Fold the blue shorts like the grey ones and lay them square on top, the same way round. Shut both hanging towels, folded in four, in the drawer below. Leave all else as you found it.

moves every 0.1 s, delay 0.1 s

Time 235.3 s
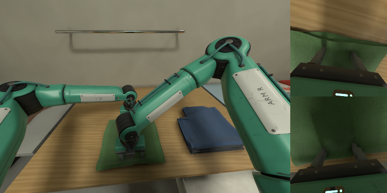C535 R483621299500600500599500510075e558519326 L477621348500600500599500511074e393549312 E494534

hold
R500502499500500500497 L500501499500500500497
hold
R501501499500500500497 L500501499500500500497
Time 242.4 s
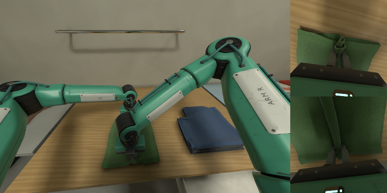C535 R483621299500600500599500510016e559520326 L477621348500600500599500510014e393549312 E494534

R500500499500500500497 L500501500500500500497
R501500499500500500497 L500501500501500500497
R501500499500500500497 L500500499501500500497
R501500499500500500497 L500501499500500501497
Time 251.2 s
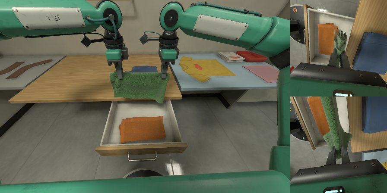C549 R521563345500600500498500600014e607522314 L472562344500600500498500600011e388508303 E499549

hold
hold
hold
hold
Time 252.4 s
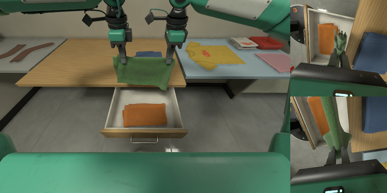C552 R523562345500600500500500600014e609521312 L474561345500600500500500600011e390507305 E500552

hold
hold
hold
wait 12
R500505497503500500500 L500505497503500500500
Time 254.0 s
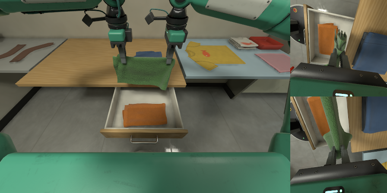C552 R523562345500600500500500600014e609521312 L474561345500600500500500600011e390507305 E500552

R500512494507500500500 L500513494507500500500
R500519492511500500500 L499520492511499500500
R500525492514499500500 L500525492514499500500
R500528493515499500500 L500528493515499501500
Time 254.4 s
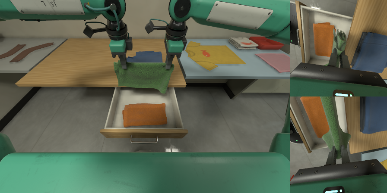C552 R523570343500599515499485599014e613523311 L474570343500599515499485599011e387507304 E500552

R501528496515500500500 L500528496515499500500
R501528499515500500500e506508499 L500529499515500500500e499502501
R500529501514499501500e504509501 L499530501515500500500e503503503
R500530502514500500500 L499530503515500501500
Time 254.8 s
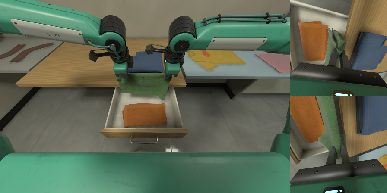C552 R523583343499593537499463593014e616527310 L474583342499593537499463593011e387508304 E500552

R500531504514500500500 L499531505515500501500
R500531506514500500500 L499531507514500500500
R500530507513500500500 L500530507513500500500
R500527509511500500500 L500526509512500500500
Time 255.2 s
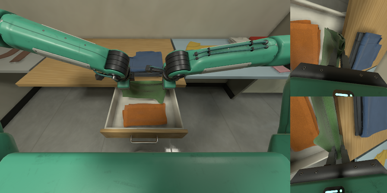C552 R523597346499583555499445583014e615534313 L474597345499584555499445584011e390514310 E500552

R500524512509500500500e496516507 L500523512510500500500e509516513
R500522519507500500500e496514506 L500521519507500500500e508515511
R500519524505500500500e496514505 L499519524505500500500e505516510
R500514522504500500500e497512504 L499514523504500500500e503514508
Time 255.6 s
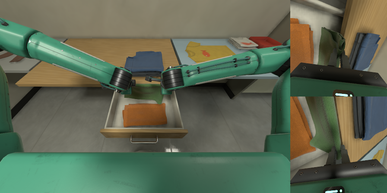C552 R523607354499577564499436577014e613541316 L474607353499577564499436577011e393520315 E500552

R501508517503500500500 L499509517503500500500e503510505
R501503509 L499504508502500500500
R500500502 L500500502
hold
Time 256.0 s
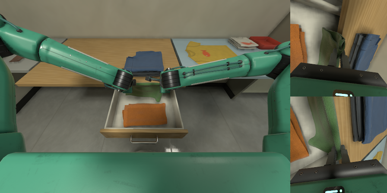C552 R523610359499575566499434575014e613543316 L474610358499575566499434575011e394523316 E500552

hold
hold
hold
L499498499
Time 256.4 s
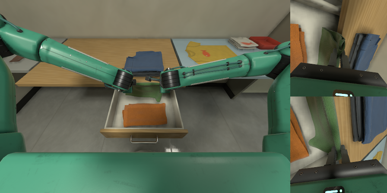C552 R523610359499575566499434575014e613543316 L474610358499575566499434575011e394523316 E500552

R499498499
L499499500
hold
hold
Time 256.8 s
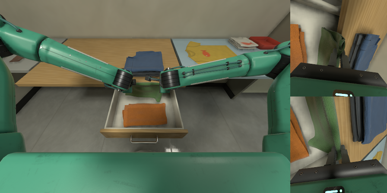C552 R523609359499575566499434575014e612543317 L474610358499575566499434575011e394523316 E500552

hold
hold
hold
hold
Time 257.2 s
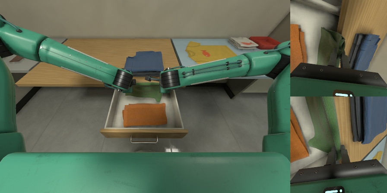C552 R523609359499575566499434575014e612543317 L474610358499575566499434575011e394523316 E500552

hold
hold
hold
hold
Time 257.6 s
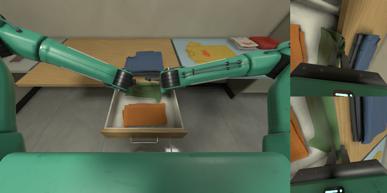C552 R523609359499575566499434575014e612543317 L474610358499575566499434575011e394523316 E500552

hold
hold
hold
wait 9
R500503496 L500503495
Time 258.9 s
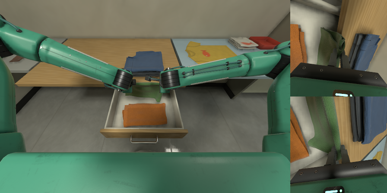C552 R523609359499575566499434575014e612543317 L474610358499575566499434575011e394523316 E500552

R500507491 L500506491
R500508486 L499507486
R500506481499500500500 L499506481499500500500
R500504477498500500500 L500504477498500500500
